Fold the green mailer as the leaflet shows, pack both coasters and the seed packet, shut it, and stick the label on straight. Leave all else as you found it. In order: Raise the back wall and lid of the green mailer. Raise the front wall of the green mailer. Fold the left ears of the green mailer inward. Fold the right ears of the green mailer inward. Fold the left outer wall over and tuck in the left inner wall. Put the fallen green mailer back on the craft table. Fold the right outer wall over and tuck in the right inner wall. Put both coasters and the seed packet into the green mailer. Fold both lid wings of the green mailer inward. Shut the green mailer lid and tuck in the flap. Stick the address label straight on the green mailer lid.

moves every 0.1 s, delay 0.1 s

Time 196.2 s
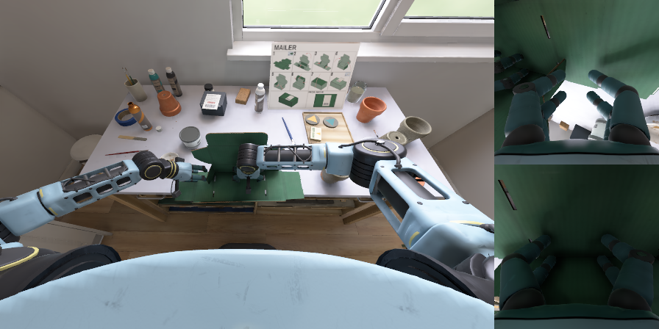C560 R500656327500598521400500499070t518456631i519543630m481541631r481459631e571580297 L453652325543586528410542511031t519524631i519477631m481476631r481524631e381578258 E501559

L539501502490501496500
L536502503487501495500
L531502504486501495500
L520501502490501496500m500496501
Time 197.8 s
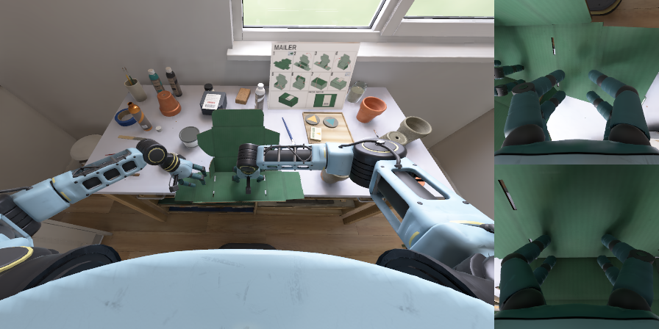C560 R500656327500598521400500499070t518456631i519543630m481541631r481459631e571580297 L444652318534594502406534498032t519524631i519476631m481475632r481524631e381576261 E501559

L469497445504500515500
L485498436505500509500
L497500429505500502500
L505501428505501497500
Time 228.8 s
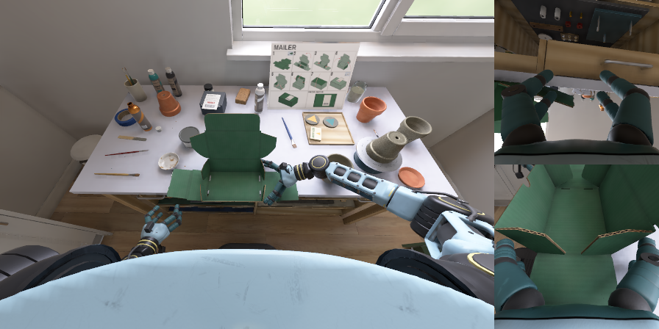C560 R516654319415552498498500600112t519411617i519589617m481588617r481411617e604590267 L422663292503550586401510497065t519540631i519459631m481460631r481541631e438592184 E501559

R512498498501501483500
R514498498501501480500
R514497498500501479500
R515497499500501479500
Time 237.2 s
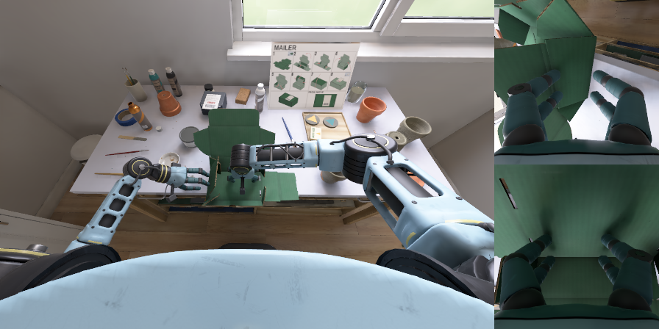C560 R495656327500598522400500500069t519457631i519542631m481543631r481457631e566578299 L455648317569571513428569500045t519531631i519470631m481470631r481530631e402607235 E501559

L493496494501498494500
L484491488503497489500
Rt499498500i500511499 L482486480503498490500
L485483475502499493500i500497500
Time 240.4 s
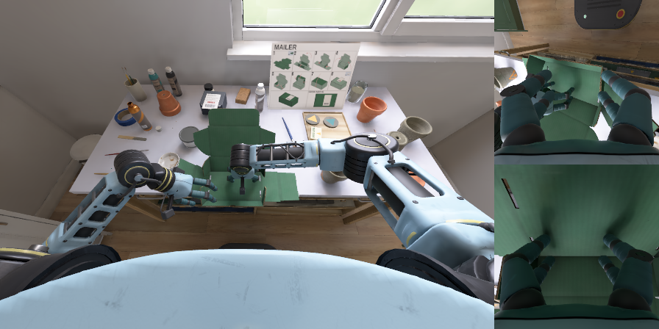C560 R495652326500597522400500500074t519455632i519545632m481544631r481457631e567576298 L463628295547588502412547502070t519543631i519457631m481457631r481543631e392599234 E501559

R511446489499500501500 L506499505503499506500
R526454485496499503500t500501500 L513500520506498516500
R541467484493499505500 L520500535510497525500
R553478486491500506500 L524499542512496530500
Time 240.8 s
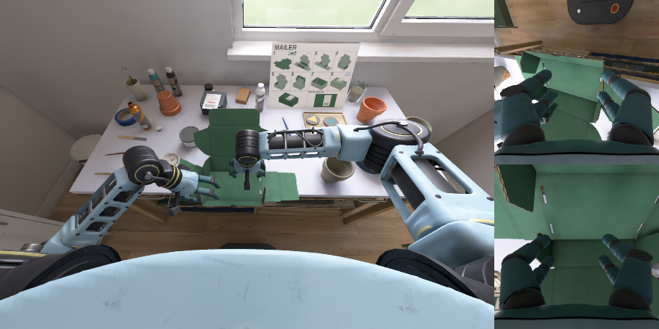C560 R503635322497598519400497499073t519455631i519544632m481544631r481456631e580568299 L467629301532594508405532503070t519543631i519457631m481457631r481543631e398602247 E501559

R559487489491500506500 L525501544512496528500e539504573
R562493493491500505500 L525506546510497523500e533491568
R553499496491503505500t500488500i500512500m500513500r500487500 L521519545507498516500e527489550
R535503498492511505500t500476498i500524498m500525498r500475498 L517534542e523495529
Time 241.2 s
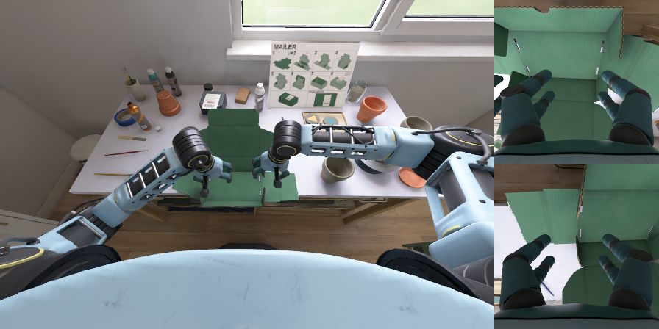C560 R523632318489599509401489501077t519453632i519546632m481546631r481454631e599565288 L474632318502598521400502501070t519543631i519457631m481457631r481543631e410602271 E501559

R519506498492517505500t500466490i500534490m500535490r500465490 L511549531
R511507498493521505500t500462482i500540482m500540482r500460482 L505561517
R509507498493521506500t500472484i500530483m500530483r500470483 L501557505
R509507498494521506500 L500540498
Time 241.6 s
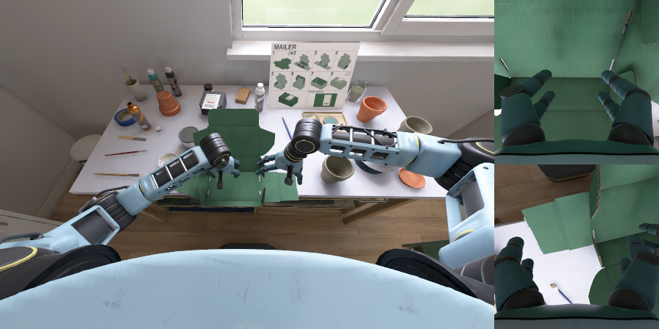C560 R529634318484599503405483525112t519410617i519587619m481587619r481413619e605566283 L477651327499598521400499500070t519543631i519457631m481457631r481543631e415604272 E501559

R509507498494521506500 L499524497501500499500
R510507498494521506500 L499517498
R509507498493521507500 L499513498
R509507499493521507500
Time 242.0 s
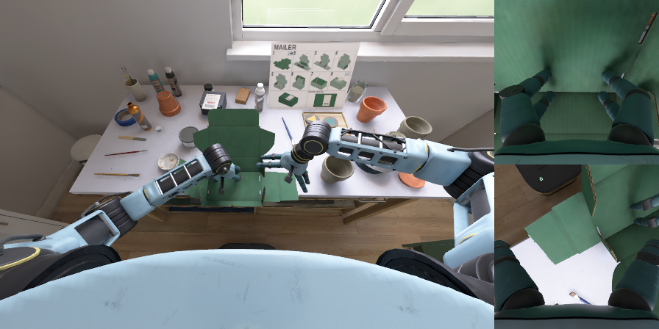C560 R532637318476597501416479551112t519406613i519594613m481594613r481406613e609567279 L477657327500597523400500500070t518543631i519457630m481457631r481543631e415605271 E501559

R509508500493521506500
R508509501493520506500 Li500499501
R505511502492520506500e505501493
R502513504491520506500
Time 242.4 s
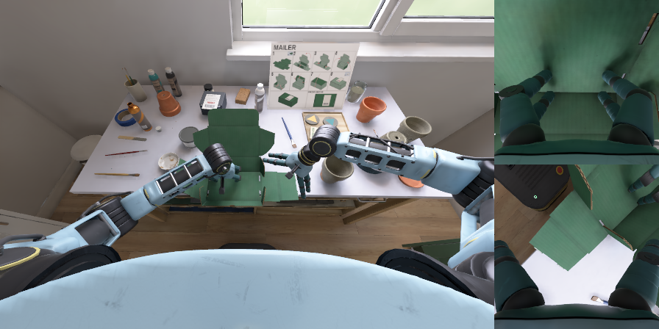C560 R534640318468595499434479572112t519406613i519594613m481594613r481406613e611568275 L477657327500598522400500500070t518544630i519458630m481457631r481543631e415605271 E501559

R500515506490519505500 Lt501499501
R500516506489519505500 Li500498502
R499517506489519506500
R499516506489519506500 Lt501499501
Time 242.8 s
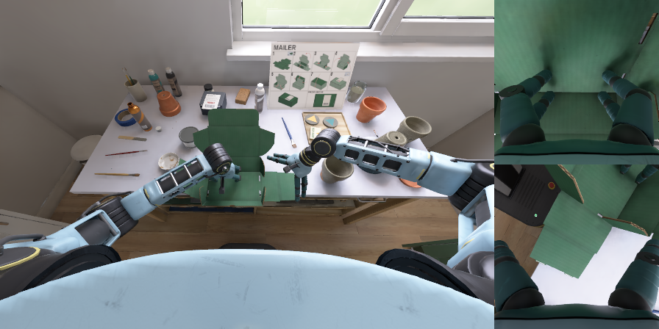C560 R535646320461592495456486589112t519406613i519594613m481594613r481406613e610571275 L477657327500598522400500501070t519544631i519458631m481457631r481543631e415605271 E501559

R500517506489519506500
R500517506489519506500
R495516508491516505500
R487515509493512503500 Lt500498501i500497501
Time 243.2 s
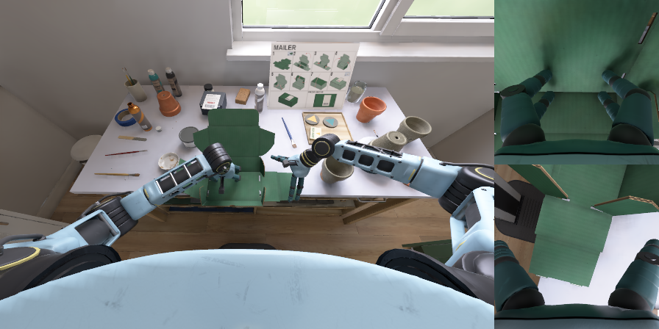C560 R534652322453588492478497598112t519406613i519594613m481594613r481406613e608575276 L477657327500598522400500501070t519544631i519458631m481457631r481543631e415605271 E501559

R485511509496508502500
R489507505
hold
Lt501499501
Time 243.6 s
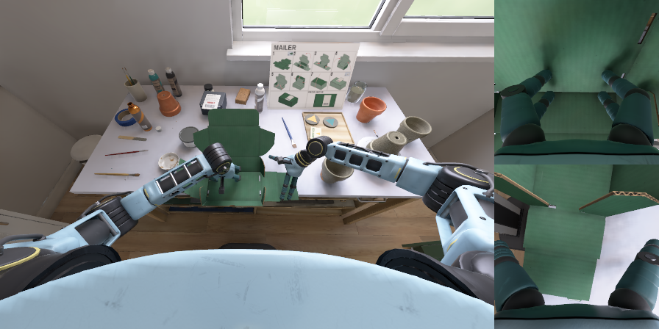C560 R530656325451587492485500599112t519406613i519594613m481594613r481406613e605578278 L477657327500598522400500500069t518543631i519457631m481457631r481543631e415605271 E501559

Li500497501
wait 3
R499499501
hold
Li500496501
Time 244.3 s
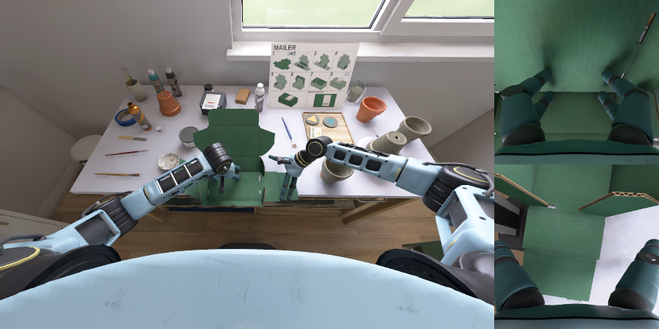C560 R530655325451587493485500599112t519406613i519594613m481594613r481406613e605578278 L477656327500598522400499501069t519543631i519457631m481457631r481543631e415605271 E501559

R499500500
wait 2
R485502502499500507500
R472503505498500513500 Lt500499500
R470503505498500514500
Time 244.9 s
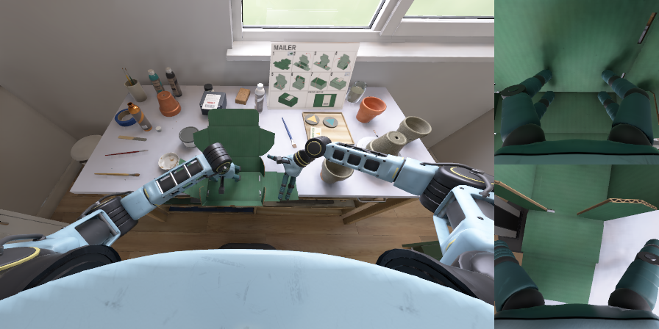C560 R525656326444583491485500599112t519406613i519594613m481594613r481406613e603580279 L477656327500598522400500501069t519543631i519457631m481457631r481543631e415605271 E501559

R477502502499500512500
R482501500499500509500 Li500496500
R486501499499500508500 Lt501499500
R490500492e500502499
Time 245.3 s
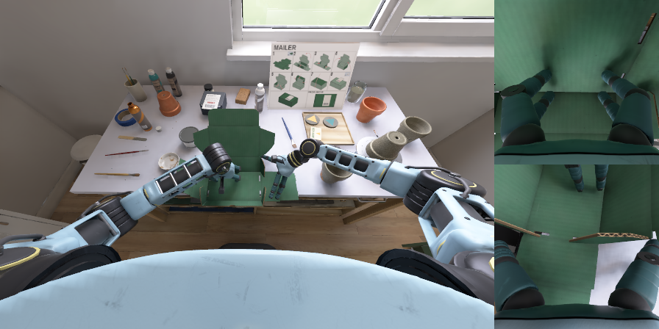C560 R518656326434575490484500599112t519406613i519594613m481594613r481406613e599585279 L477657327500598522400500500070t518543631i519457631m481457631r481543631e415605271 E501559

R495500485
R498500479 Li500496501
R499501478i500499500
R499501478
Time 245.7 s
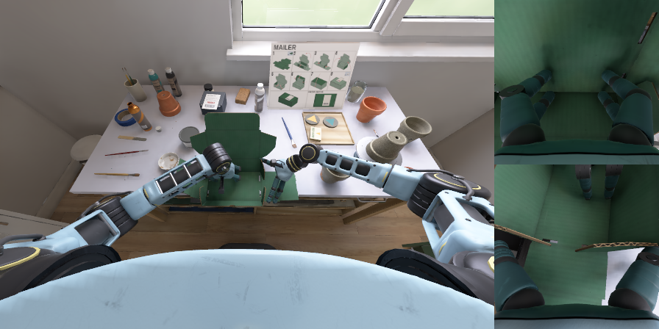C560 R517656320433573490485499599112t519406613i519596612m481594613r481406613e602584276 L477656327500598522400500501070t519543631i519457631m481457631r481543631e415605271 E501559

R499500479499500501500i500498501
R496500484499502506500
R493501491499505511500i500496502 Lt500499501
R491501496499507515500
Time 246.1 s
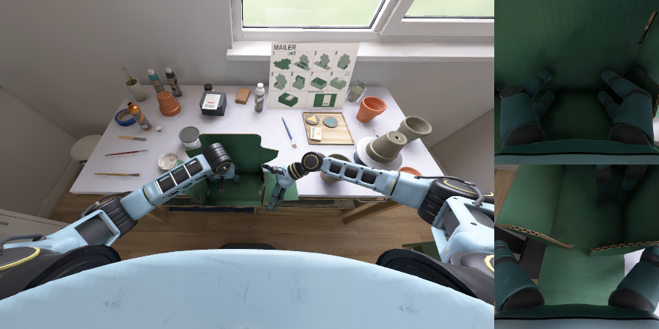C560 R516656315428569492489500599112t519406613i519593614m481594613r481406613e605584272 L477656327500598522400500501070t519543631i519457631m481457631r481543631e415605271 E501559

R490501496499507515500
R489501496499507515500 Li500495501
R489502497499507514500t500502501i500499500m500499501r500501501
R492501499499505510500t500503502i500495503m500496503r500504503
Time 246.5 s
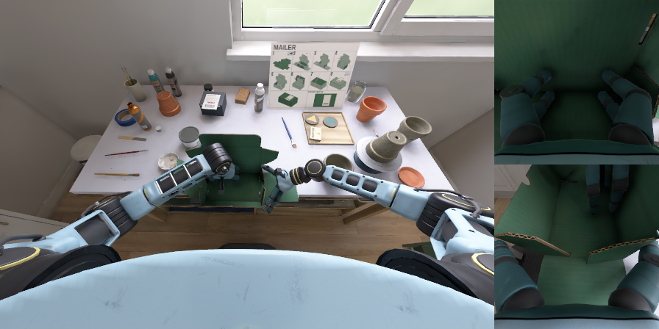C560 R513656314416554499499500600112t519406613i519590616m481594613r481406613e605590266 L477656327500598521400500501070t518543631i519457631m481457631r481543631e414605271 E501559

R496500501500502505500t500504503i500493505m500494505r500506505
R498499503t500502502 Lt501498501
R499498503i500494505
R500497504t500503503i500491506m500495504r500505504
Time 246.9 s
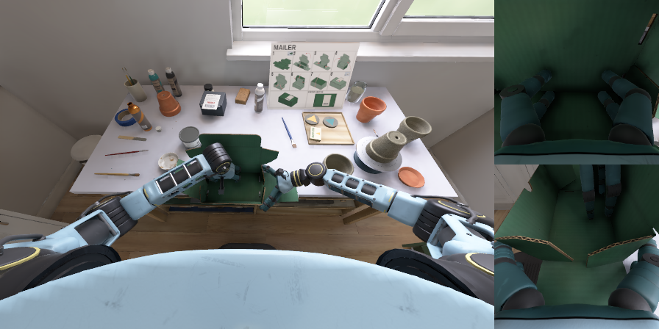C560 R512655315413550501501500600112t518408615i519588618m481589617r481411617e604591265 L477656327500598521400500501070t518543631i519457631m481457631r481543631e415605271 E501559

R500497505i500492505
R500497505i500494504
R500497505 Li500496501
R501497505 Lt501499501
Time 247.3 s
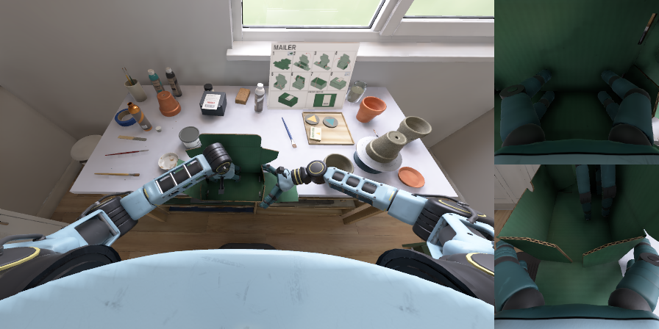C560 R513654317413550501501500600112t518410617i519582622m481585620r481415620e604591266 L477656327500598522400499501070t518543631i519457631m481457631r481543631e415605271 E501559

R501498505t500502501
R501499504
Ri500499500
Rt500502502i500497502m500498501r500502501
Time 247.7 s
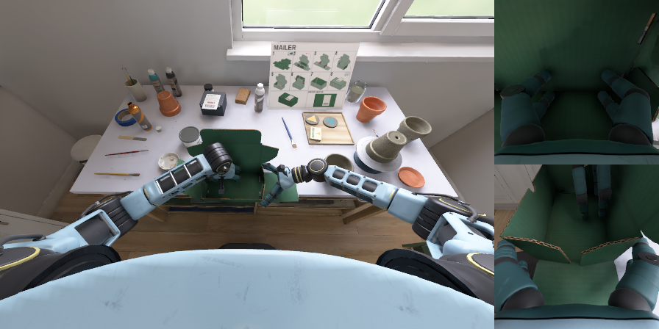C560 R513654318413550501501500600112t518412618i519581622m481585621r481415621e604591266 L477656327500598522400499501070t518543632i519457631m481457631r481543631e415605271 E501559

Rt500503502i500496502 Lt501499500
Rm500498501r500502501
Rt500504502i500496502m500497501r500503501
Rt500504503i500495502m500497502r500503502 Li500497501
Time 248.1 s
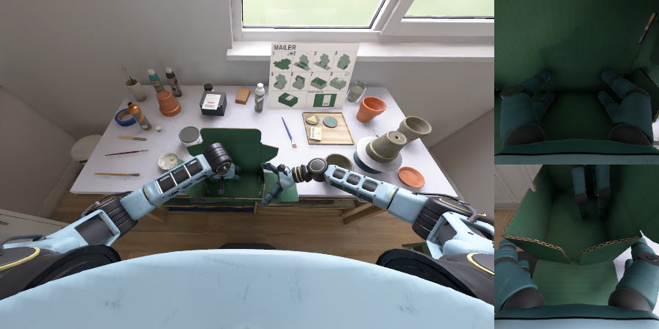C560 R514654318413550501501500600112t518414619i519579623m481582622r481418622e604591266 L477656327500598522400500501070t518543631i519457631m481457631r481543631e415605271 E501559

Rt500504503i500494503m500496502r500504502
Rt500504503r500504502
Rt500507503i500493503m500494502r500506502
R499501501500500500500i500493503r500505502
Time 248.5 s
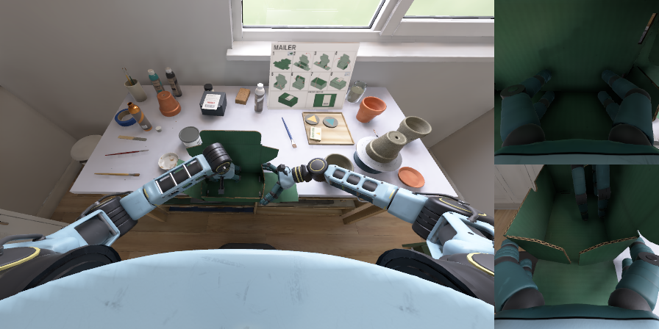C560 R514653318413550500500500600112t518416621i519577624m481578624r481423624e604591266 L477656327500598522400500501070t519543631i519457631m481457631r481543631e415605271 E501559

Ri500493503
Rt500505503i500493504m500496502r500504502
Rt500506503i500491504m500495502r500505502
Rt500507504i500491505m500494503r500506503
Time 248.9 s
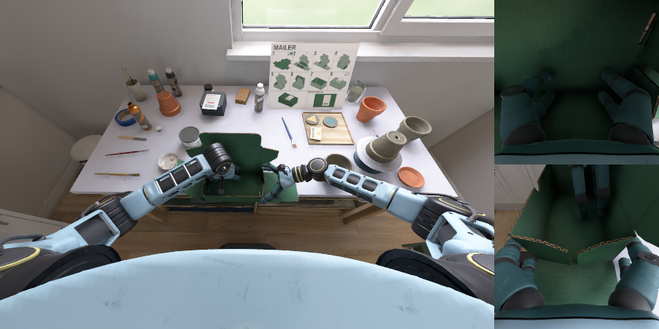C560 R514653318413550500500500600112t518420622i519573626m481573626r481427626e604591266 L477656327500598522400500501070t519543631i519457631m481457631r481543631e415605271 E501559

R498501500t500507504i500490505m500493503r500507503 Li500497500
Rt500507504i500488505m500493503r500507503
Rt500512507i500481507m500487505r500513505
Rt500511506i500484507m500492504r500508504 L499510500t502501500i500495500m500498500r500502500
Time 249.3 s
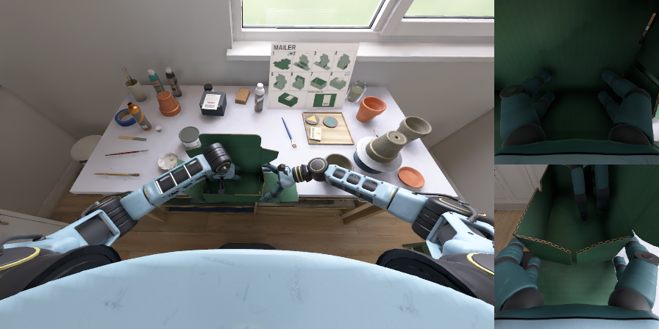C560 R514653318413550500500500600112t518423624i519571628m481565629r481435630e604591266 L477656327500598522400499501070t519543631i519457631m481457631r481543631e414605271 E501559

Rt500508504i500489505m500499501r500501501 L499499499
Rt500506503i500492504m500502500r500496499 L499484497501500500500t501497500i500499501m500503500r500498500
Ri500493503m500503499r500495498 L497463492501501499500t499495500i500507500m500508500r500493500
Rt500505503i500495503m500504499 L493446485t499488500i500521499m500518499r500482499
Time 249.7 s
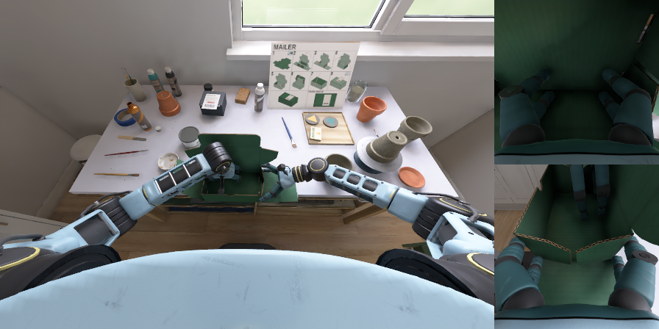C560 R513653318413550500500500600112t519423625i519572628m481566630r481435630e605590265 L477651326500598522400500502069t520541631i519456631m481458631r481542631e414604271 E501559

Ri500494503m500504498r500495498 L489444475499501497500t499499500i500501500m500501500r500499500
Rm500504499 L485451467496501493500i500497500r500503500
Ri500493503m500503499r500496499 L480466457491501487500
Rt500504502i500494503m500502499 L476482447487502480500i500497500
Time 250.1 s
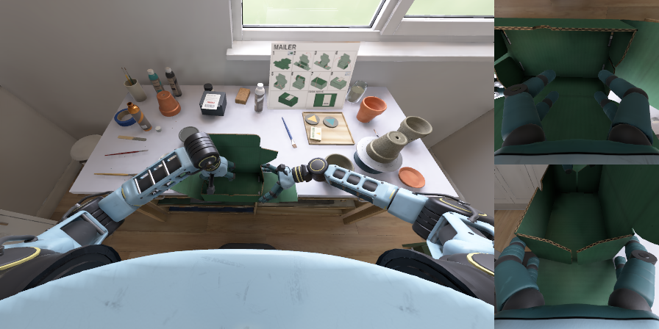C560 R513653318413550500500500600112t519423625i519573628m481570629r481430629e604591265 L472633315509598519400508503063t519540631i519460631m481461631r481539631e405601267 E501559

Rm500501499r500498499 L469495443487504475500
Ri500494502m500501499 L463501444490504473500
L463503455495504476500e433424438
Ri500494502 L466503469499503480500e444402464
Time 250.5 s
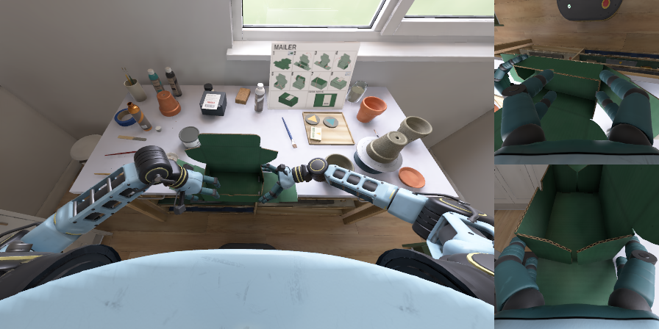C560 R514653318413550500500500600112t519424625i519573627m481571628r481428628e605591265 L461632296539592506408539504065t519540631i519460631m481460631r481540631e382586243 E501559

Rm500501500 L476503479501504483500e460383503
L478503483502504485500e481377527
L473505488505501487500e498398528
L463510494511499490500
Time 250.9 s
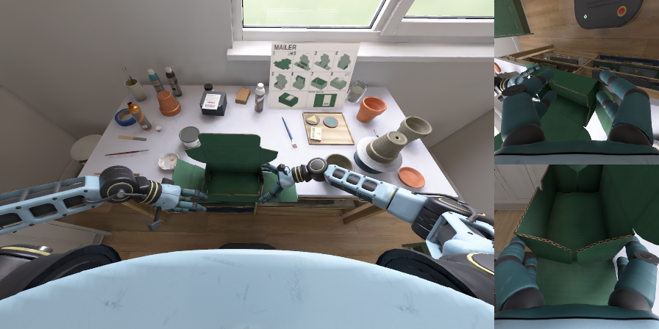C560 R513654318413550500500500600112t519423625i519573627m481572628r481428628e604591265 L453634289557582505418556510065t519540631i519460631m481460631r481541631e372545247 E501559

L457515496517498493500
L456519497521499496500
L460520497523499499500
L464521497523499500500
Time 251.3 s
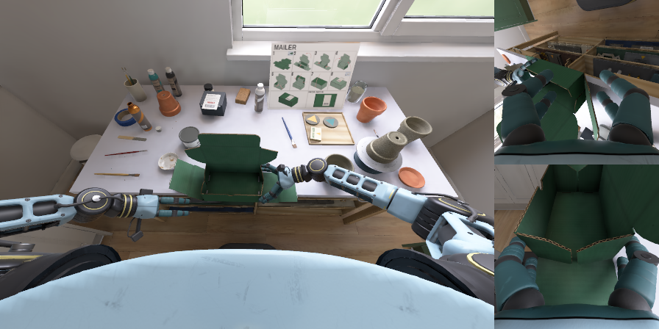C560 R514654318413550500500500600112t519424625i519573627m481572628r481428628e605591265 L438639289562574525422558522065t519540631i519460631m481460631r481540631e372539239 E501559

Ri500495503 L469521498521496500500e499520468
Re500500501 L476520501516486498500e501524471
Re500500501 L482518503511477497500e503527470
Re500500500 L489515504507474495500e504527472
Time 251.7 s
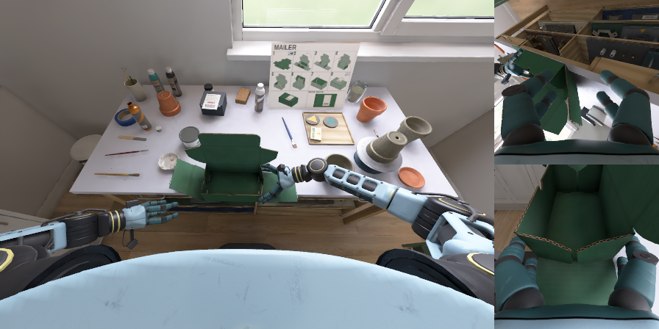C560 R514654318413550500500500600112t519424625i519573627m481572628r481428628e605590266 L428646290558565549420555522065t519540631i519460631m481460631r481540631e372547227 E501559

L494512503505476494500e502520491
L495511503504478495500e498511513
L493509503503484498500e497505519
Le498502512
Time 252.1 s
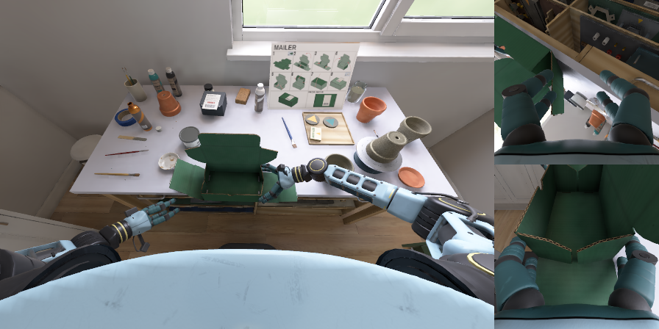C560 R514654318413550500500500600112t519424625i519573627m481572628r481428628e605591266 L426651292547558567420560504065t519540631i519460631m481460631r481540631e372553229 E501559

hold
L500500499500499500500
hold
hold
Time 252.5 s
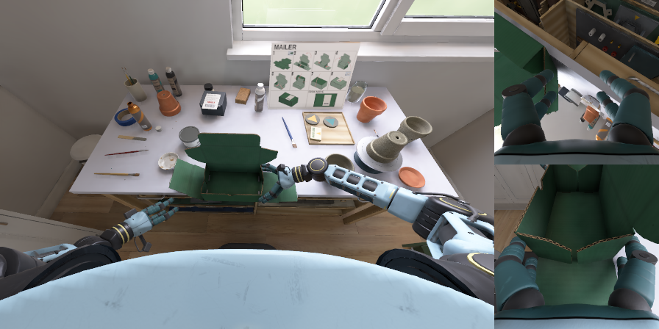C560 R514653318413550500500500600112t519424625i519573628m481572628r481428628e605590266 L425651292545558568420560502065t519540631i519460631m481460631r481540631e372553230 E501559

L501499499
hold
L500499503
L500499513
L500499523e498503517
L500499528e498503522
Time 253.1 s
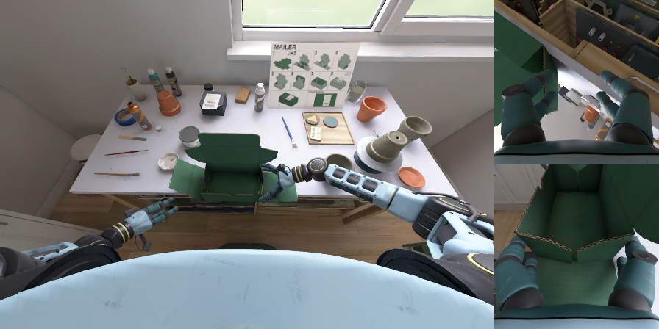C560 R514653318413550500500500600112t519424625i519573627m481572628r481428628e605590266 L425651295545558568420560502065t519540631i519460631m481460631r481540631e372553232 E501559

L504497527499501497500
L512490523496504492500
L518485518492507487500
L517486515489510485500
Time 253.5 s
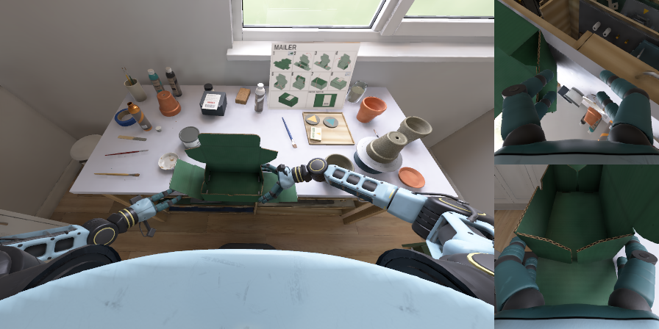C560 R514654318413550500500500600112t519424625i519573628m481572628r481428628e605591266 L428649304551557565424565502065t519540631i519460631m481460631r481540631e371554237 E501559

Rt499503502i500496502 L514491512488511486500
Rt500501501i500498501 L509496507491509490500
Rt500499499i500501499m500501499r500499499
Rt500497498i500503498m500503498r500497498 L502499499
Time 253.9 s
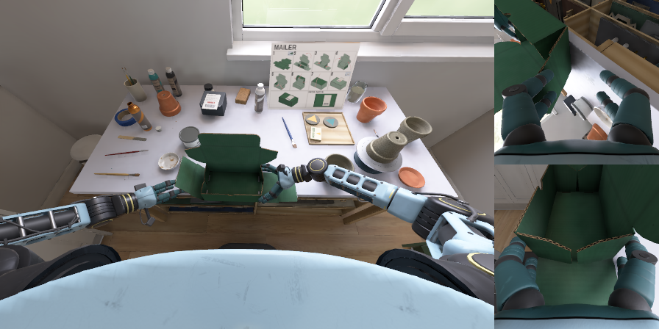C560 R514654318413550500500500600112t519423625i519574627m481572628r481428628e605591265 L432646308566555551435576502065t519540631i519460631m481460631r481540631e372554241 E501559

Rt500495496i500505496m500506496r500494496
Rt500494495i500509493m500508494r500493495
Rm500506496r500494496
Rt499497498
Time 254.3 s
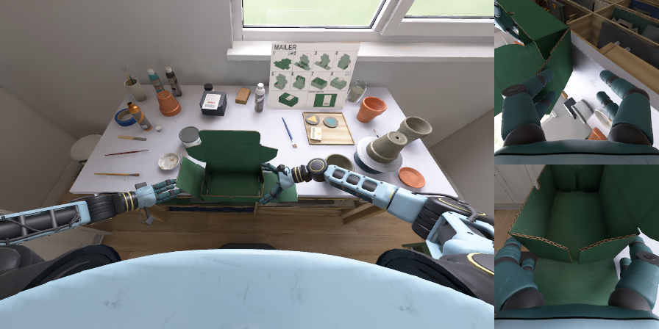C560 R514654318413550500500500600112t519417620i519581622m481579623r481422624e605591265 L433646308567555550436576502065t519540631i519460631m481460631r481540631e372554241 E501559

Ri500502498
Ri500500499
Rt500502501i500498501m500497502r500501501
Rt500506504i500494504m500491505r500507504
